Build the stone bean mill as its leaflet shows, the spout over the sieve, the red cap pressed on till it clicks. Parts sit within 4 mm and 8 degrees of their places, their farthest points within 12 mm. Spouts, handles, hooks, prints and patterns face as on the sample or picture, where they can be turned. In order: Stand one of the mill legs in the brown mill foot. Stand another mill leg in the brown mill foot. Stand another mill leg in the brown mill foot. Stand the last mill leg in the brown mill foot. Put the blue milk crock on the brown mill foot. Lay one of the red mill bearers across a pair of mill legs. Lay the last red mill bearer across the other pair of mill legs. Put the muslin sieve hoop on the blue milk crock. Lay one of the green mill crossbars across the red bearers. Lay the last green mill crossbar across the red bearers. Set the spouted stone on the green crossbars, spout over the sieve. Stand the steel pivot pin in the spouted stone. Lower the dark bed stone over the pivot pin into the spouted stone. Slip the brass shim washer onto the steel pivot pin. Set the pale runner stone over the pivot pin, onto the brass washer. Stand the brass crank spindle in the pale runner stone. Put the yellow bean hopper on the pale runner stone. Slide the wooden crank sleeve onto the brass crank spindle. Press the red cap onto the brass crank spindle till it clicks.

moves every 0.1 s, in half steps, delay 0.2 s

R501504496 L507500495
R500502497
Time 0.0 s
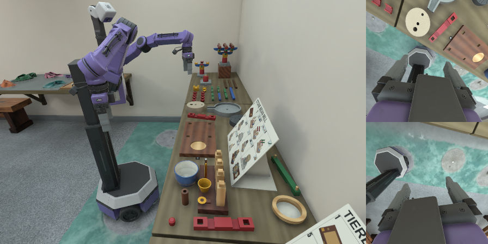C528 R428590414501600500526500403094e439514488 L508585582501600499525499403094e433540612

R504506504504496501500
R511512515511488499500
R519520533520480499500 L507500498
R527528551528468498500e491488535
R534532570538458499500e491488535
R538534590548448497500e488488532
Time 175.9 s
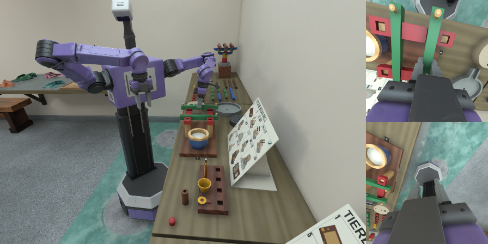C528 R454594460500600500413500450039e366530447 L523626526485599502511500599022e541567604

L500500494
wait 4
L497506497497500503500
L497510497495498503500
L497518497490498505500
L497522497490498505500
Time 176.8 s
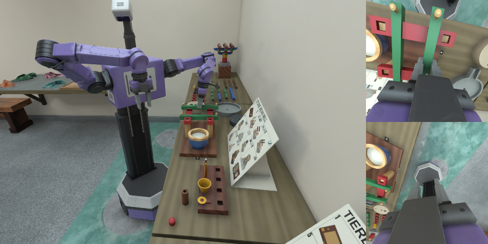C528 R454594460500600500413500450039e366530447 L524626525484599501511500599022e541567604

L497524497
L497522497496498502500
L498524496
L498526496
L501530496
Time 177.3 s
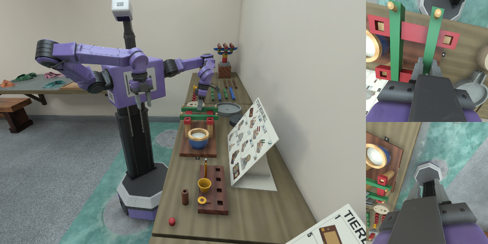C528 R454594460500600500413500450039e366530447 L523629525482598496510506599022e540570607

L501532496
L501536496
L501536496
hold
L500530497
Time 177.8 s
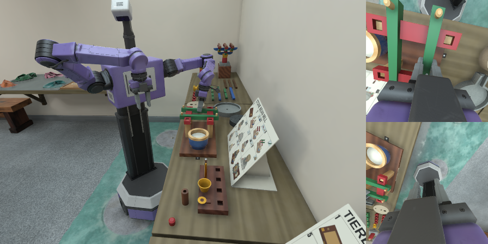C528 R453593460500600500413500450039e366530446 L523631525481598495510507599022e540571608

L498522496
L498514496
hold
hold
hold
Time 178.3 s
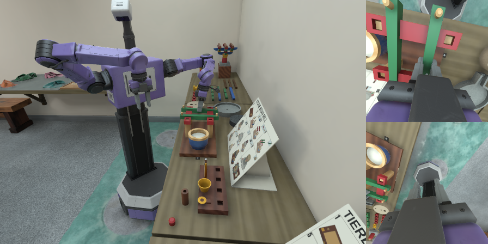C528 R453594460500600500413500450039e366531446 L523631525482598495510507599022e540571608

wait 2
L500514497
L500514503
L500514506
L500514508
L499514513
L499518513
